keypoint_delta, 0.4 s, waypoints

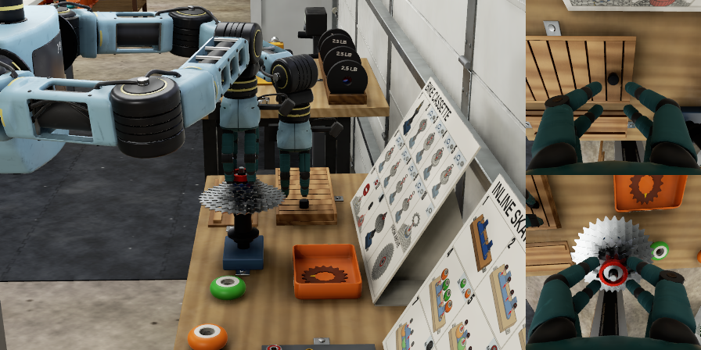R -45 515 1407, 0 100 0, -6 0 -100, 35, tips 19 -26 131, 19 26 131, -19 26 131, -19 -26 131. L 51 611 1579, 0 100 0, -1 0 -100, 30, tips 19 23 131, 19 -23 131, -19 -23 131, -19 23 131. Base. Camera 682, -1 35 94, 100 2 0

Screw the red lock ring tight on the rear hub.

R501500499443499475555500529t500500500i500500500m500499500r500501500 L500500500500500505500500496t500500499i500500500m500499500r500500500 B500500500
